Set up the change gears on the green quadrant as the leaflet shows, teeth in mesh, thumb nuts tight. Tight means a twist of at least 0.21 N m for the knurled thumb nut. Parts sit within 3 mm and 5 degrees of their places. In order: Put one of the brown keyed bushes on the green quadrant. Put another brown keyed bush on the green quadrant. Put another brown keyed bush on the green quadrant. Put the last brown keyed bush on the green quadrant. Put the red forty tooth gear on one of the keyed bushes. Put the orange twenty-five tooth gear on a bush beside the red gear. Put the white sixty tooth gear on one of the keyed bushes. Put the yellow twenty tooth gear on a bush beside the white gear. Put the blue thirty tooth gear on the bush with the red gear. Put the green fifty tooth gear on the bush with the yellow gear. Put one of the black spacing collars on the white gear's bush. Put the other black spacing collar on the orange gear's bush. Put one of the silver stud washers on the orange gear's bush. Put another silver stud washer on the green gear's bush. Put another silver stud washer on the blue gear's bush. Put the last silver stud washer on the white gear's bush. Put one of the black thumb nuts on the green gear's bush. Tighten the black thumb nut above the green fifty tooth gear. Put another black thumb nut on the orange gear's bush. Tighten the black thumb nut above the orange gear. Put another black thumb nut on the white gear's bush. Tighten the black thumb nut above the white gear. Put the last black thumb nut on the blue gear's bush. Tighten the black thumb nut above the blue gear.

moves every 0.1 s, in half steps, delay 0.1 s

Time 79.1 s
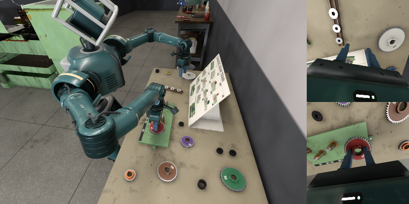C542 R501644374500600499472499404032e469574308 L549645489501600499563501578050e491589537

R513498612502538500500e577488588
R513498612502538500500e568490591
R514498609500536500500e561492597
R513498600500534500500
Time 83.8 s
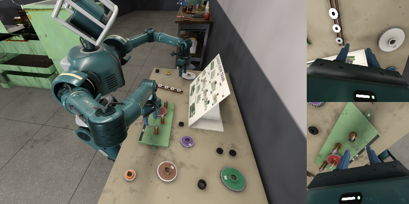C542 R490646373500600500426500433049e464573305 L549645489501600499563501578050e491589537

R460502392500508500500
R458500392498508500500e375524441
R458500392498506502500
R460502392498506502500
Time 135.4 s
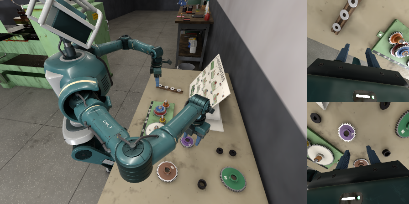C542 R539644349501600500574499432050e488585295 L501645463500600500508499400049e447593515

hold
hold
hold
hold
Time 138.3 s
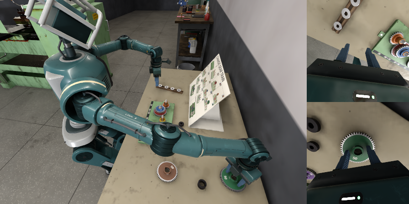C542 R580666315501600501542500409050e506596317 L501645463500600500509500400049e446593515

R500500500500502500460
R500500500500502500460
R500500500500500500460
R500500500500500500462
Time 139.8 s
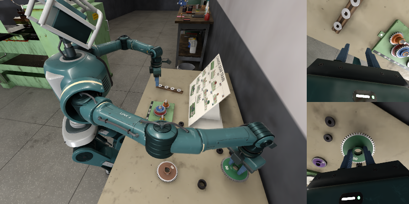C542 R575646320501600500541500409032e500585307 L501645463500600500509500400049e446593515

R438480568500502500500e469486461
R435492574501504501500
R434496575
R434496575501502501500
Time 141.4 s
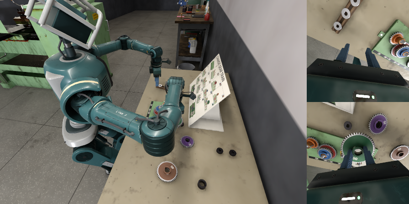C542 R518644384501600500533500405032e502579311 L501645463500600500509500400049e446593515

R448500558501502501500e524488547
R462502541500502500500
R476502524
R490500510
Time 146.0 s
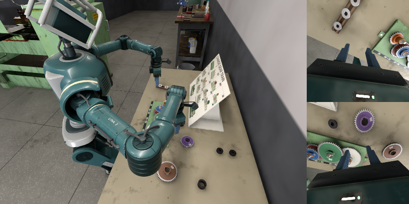C542 R523646361500600501530501405049e488584294 L501645463500600499509499400049e446593515

R545500398
R545500395
R543500397
R545502398499498501500
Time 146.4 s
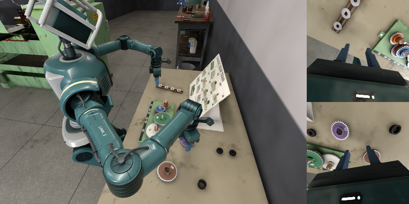C542 R533646338501600501531501405049e478588286 L501645463500600499509499400049e446593515

R545510398
R543520402
R539532412
R532538428
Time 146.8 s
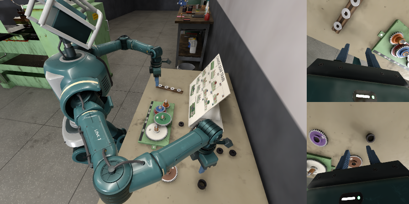C542 R542650316500600501532501405049e475590284 L501645463500600500509499400049e446593515

R522534452
R514522474
R504510490
hold
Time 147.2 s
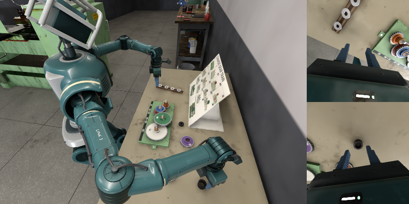C542 R545655309500600501532501405049e475590284 L501645463500600500509500400049e446593515

R500500500
hold
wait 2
R501526501500498497500
R501550501500496497500
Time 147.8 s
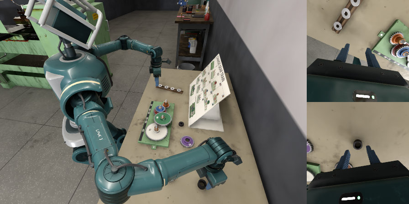C542 R545656309501600501532501405049e475591284 L501645463500600500509500400049e446593515

R500552500500496500500
R500538500
R500520500
hold
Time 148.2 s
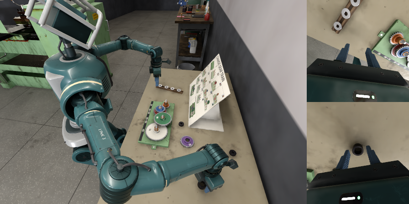C542 R545666309501600501534500406049e477591285 L501645463500600500509500400049e446593515

hold
R500500500500500500460
R500500500500500500460
R500500500500500500460
R500500500500500500460
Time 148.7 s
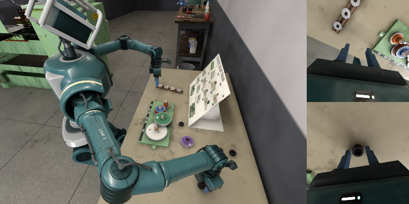C542 R546666309501600501534500406035e477591285 L501645463500600500509500400049e446593515

hold
hold
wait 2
R500478500
R499452501
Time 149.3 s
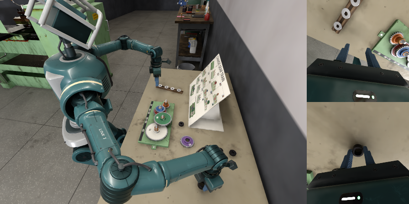C542 R545666309501600501534500406032e476591285 L501645463500600500509500400049e446593515

R493424510500504500500
R485408521500510500500
R469420548500522500500
R449446574499536501500
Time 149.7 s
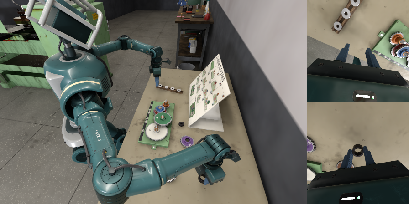C542 R543649313502600501528500404032e473590283 L501645463500600500509500400049e446593515

R438474591500542503500
R433492596501546501500
R431500598501548501500
R431500601501546501500
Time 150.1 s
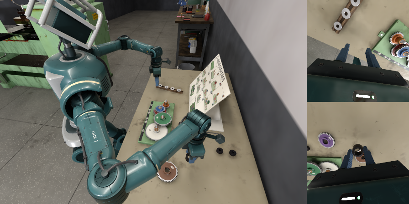C542 R529643332501600500496500400032e473590283 L501645463500600500509500400049e446593515

R430502602501546501500
R431502601501548501500e540476525 Le501500501
R431502601501548501500e551468537
R433500599501546501500
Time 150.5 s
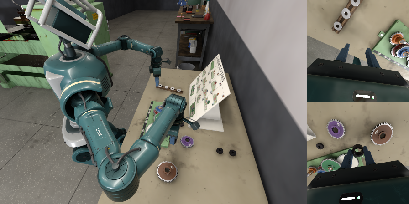C542 R515644354501600500461500408032e482586288 L501645463500600500509500400049e446593515

R435502591501542501500
R442504581501536501500
R459506558501526501500
R478506534501514501500
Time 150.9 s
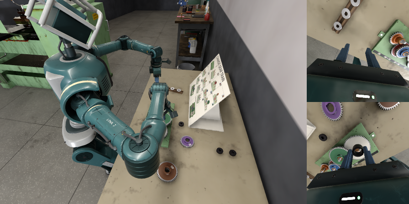C542 R502644373501600500436500423032e494582300 L501645463500600500509500400049e446594515

R489504514
R496502504
hold
hold
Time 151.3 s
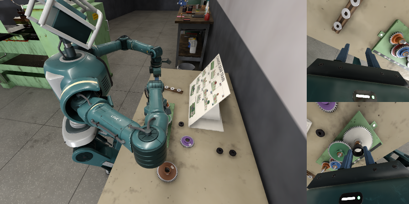C542 R500645376501600500433501425032e495582301 L501645463500600500509500400049e446594515

hold
R500518500
R501536499
R500538500
R500530500
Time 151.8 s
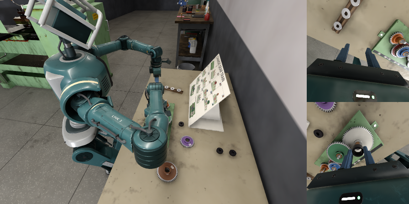C542 R500650376501600500433501425032e496584302 L501645463500600500509500400049e446594515

R500528500
R500526500500502500500e504502504
R500516500
hold
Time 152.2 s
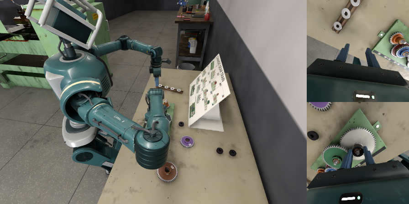C542 R500656376500600500433500426032e497585302 L501645463500600500509500400049e446594515

hold
hold
hold
R500502500500500500518
hold
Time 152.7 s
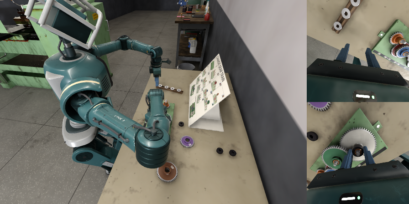C542 R500656376501600500433500426033e497585303 L501645463500600500509500400049e446594515

hold
hold
hold
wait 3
R500484500 L500502520500490500500
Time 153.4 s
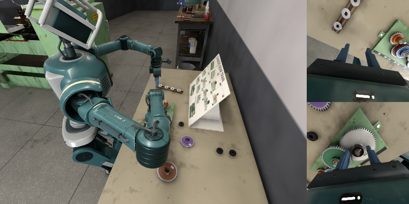C542 R500656376501600500433500426050e497585303 L501645463500600500509500400049e446594515

R500466497 L502504547500480500500
R503452489500490500500 L502506578500466500500
R508448472500478500500 L503506599500456500500
R518462445500460500500 L503508610500450500500
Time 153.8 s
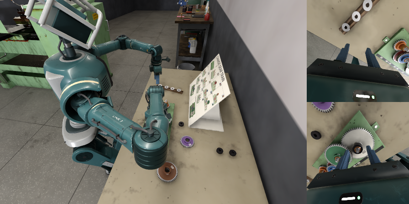C542 R500648374501600500437501423050e493583298 L501646476500600500528500404049e439594521

R525480421500444500500 L502508615500448500500
R527492419500442500500 L503508616500448500500
R521498433500450500500 L505508615500450500500
R514500455500466500500 L503510616501448499500
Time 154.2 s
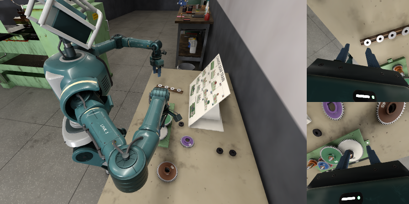C542 R505644358501600501471501404050e478588286 L502647501500600499563499422049e430595526

R510502473499480501500 L503510616501448499500
R504502487 L502510615500450500500
R500500497499498499500 L505514612500452500500
R500500500 L503522602503460500500
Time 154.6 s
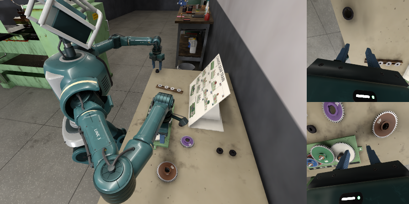C542 R507644353500600501484501401050e475589284 L503650527501600499588499452049e428596527

L503528588503472500500
L503526559500486500500
L503518531500494500500
L501510510
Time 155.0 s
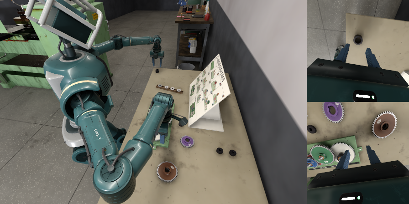C542 R507644353501600500484500401050e475589284 L503655543501600499595499469049e431597526

L500504503
hold
hold
hold
L501524499501498499500
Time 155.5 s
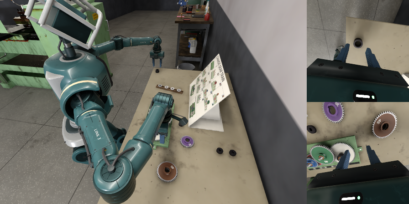C542 R507644353501600500484500401050e475589284 L503656544501600499595499470049e431598526

L501546499501496499500
L500550500
L500538500
L500520500
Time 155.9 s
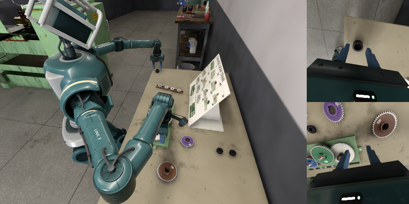C542 R507644353501600500484500401050e475589284 L504664544501600500596499471049e431602525

hold
L500500500
L500500500500500500460
L500500500500500500460
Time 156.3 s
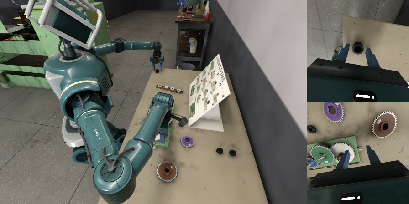C542 R507644353501600500484500401050e475589284 L504666544501600500596499471046e431602525

L500500500500500500460
L500500500500500500463
L500500500
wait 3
L500480500
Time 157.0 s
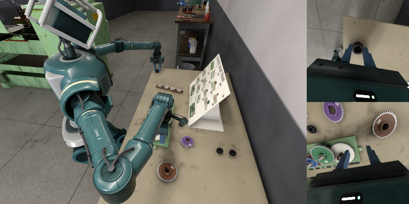C542 R507644353501600500484500401050e475589284 L504666544501600500596499471032e431602525

L501456499500498500500
L501426493500494500500
L501408482500486500500e492454509
L504418456500464500500
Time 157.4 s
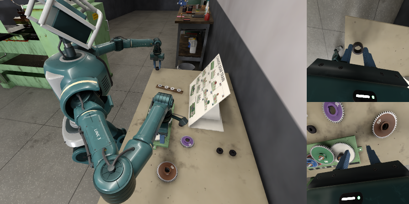C542 R507644353501600500484500401050e475589284 L504654543501600500597499475032e430595526

L507442428500442500500
L508470412500430500500
L509490408499426499500
L509500405497424500500
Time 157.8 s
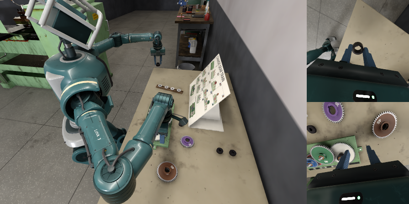C542 R507644353501600500484500401050e475589284 L505644527501600501598499519032e430592526

L511502404497422500500
L511500404499422499500
L509500405500424500500
L509500405500424500500
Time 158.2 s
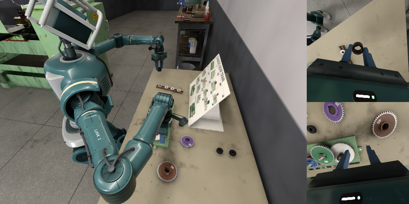C542 R507644353501600500484500401050e475589284 L507644506501600500572499570032e435593523

L509500405499422499500
L509500405499422499500
L509500405500424500500
L509500405500424500500
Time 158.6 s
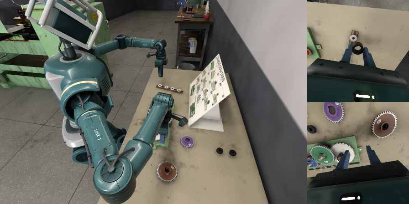C542 R507644353501600500484500401050e475589284 L509644485501600500522500598032e444594517

L509500405499422499500
L509500405499422499500
L509498405497424500500
L509498405497424500500e541498450
